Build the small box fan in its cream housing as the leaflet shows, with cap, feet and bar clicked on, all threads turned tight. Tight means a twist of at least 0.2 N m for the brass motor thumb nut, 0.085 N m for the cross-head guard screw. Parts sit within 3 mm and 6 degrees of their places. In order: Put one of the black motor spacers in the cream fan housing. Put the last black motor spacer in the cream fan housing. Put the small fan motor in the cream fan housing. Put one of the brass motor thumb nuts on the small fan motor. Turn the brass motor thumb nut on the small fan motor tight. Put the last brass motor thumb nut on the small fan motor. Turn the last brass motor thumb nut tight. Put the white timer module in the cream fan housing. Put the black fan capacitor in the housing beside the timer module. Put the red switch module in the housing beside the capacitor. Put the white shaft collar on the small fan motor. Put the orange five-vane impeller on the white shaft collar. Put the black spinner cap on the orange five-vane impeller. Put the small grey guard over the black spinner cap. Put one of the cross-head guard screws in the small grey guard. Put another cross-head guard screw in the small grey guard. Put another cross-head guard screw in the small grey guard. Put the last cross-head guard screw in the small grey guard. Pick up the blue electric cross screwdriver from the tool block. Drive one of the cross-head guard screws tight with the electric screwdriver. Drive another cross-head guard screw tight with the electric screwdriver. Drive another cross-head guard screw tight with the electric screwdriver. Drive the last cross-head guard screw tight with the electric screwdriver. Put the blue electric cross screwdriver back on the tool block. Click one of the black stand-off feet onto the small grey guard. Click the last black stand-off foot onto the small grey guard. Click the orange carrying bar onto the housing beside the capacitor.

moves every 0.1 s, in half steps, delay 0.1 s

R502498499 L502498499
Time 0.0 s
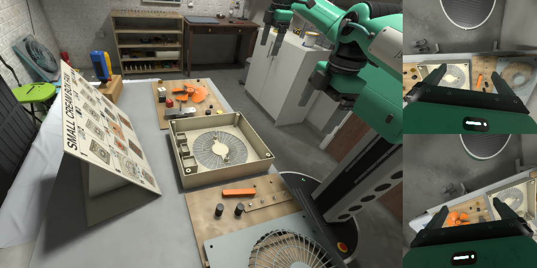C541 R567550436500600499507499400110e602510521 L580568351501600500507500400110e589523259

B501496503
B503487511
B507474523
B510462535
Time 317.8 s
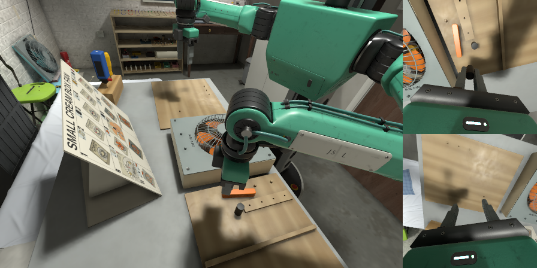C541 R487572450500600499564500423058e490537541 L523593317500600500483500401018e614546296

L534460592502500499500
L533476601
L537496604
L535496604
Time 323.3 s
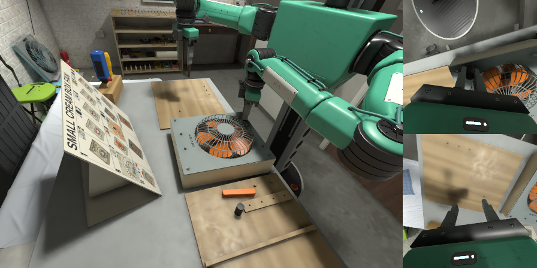C541 R487572450500600499564500423058e490536541 L550603397500600500483500401018e588555312

L503498501
hold
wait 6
L502498499500500500510
hold
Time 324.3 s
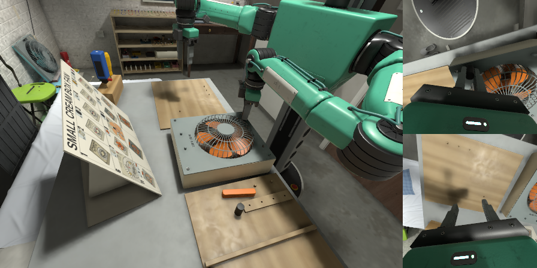C541 R487572450500600499564500423058e490536541 L550603397500600500483500401028e587555312

hold
hold
L504496499
L504480499
L503464497
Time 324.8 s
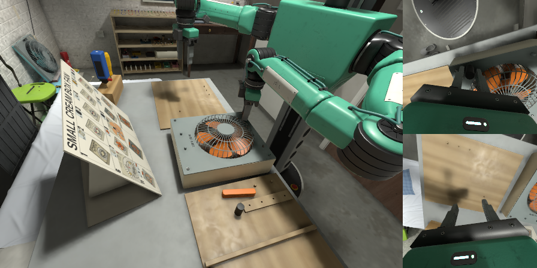C541 R487572450500600499564500423058e490536541 L550602396500600500483500401028e587554312

L499456487
L496460469500498500500
L491474435500496500500
L486488405500492500506
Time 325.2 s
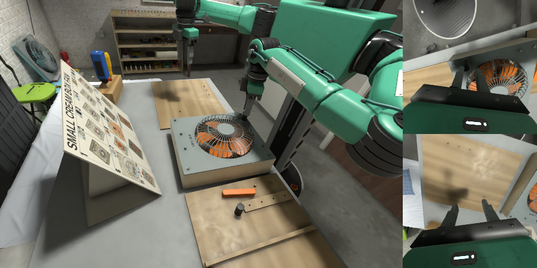C541 R487572450500600499564500423058e490536541 L548594390500600500484500401028e591550308

L484498390500490500500
L484500390500492500500
L483498393500492500500
L483498391500492500500
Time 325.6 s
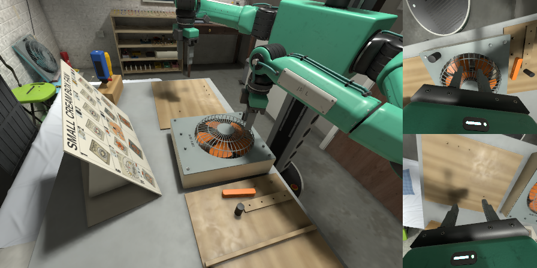C541 R487572450500600499564500423058e490536541 L544594367501600501491501400034e607549299

L484498390500492500500
L484500390498492501500
L484500390498490501500
L483500391500490500500e538492487
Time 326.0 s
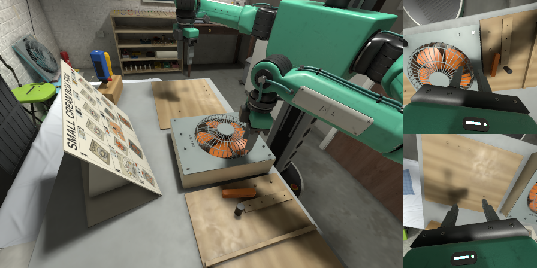C541 R487572450500600499564500423058e490536541 L540594344501600501497501400034e618548294

L483498391500492500500e532490489
L483498391498492501500e525494492
L483506393498492501500e519498494
L484520401499492503500
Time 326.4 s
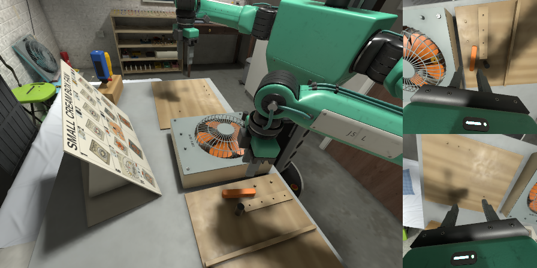C541 R487572450500600499564500423058e490536541 L536595322501600501503501400034e624547292

L490550426498492501500
L495572455500492500500
L499568481500494500500
L502548493498496501500
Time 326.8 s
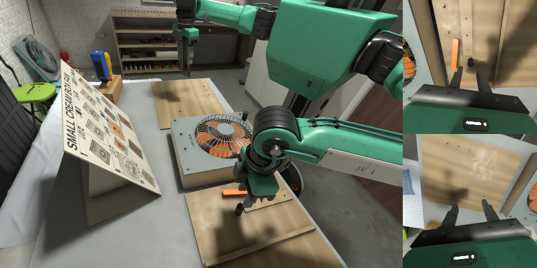C541 R487572449500600499564500423058e490536541 L534607310501600502508502400034e626552293

L503522501
hold
hold
hold
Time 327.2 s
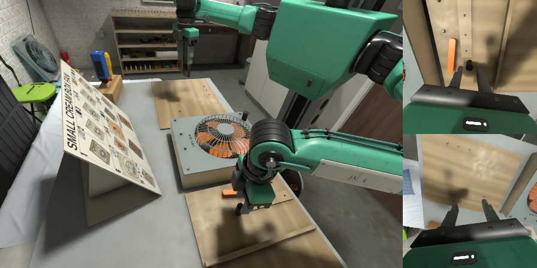C541 R487572449500600499564500423058e490536541 L534610310500600501509501400034e626553293

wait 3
L501512502
L501526502
L503536503
L503534501
L503530501e494506502
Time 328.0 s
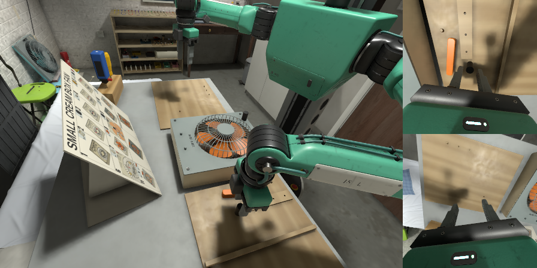C541 R487572449500600499564500423058e490536541 L534615311500600501509501400034e626556293

L501524502e494506502
L503512501
hold
hold
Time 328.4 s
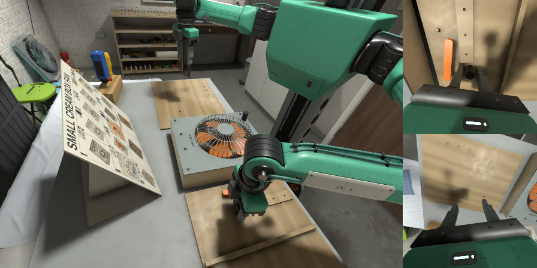C541 R487572449500600499564500423058e490536541 L534620311500600501509501400034e625557293

L502498499501498502466
hold
L503498501500500500500
hold
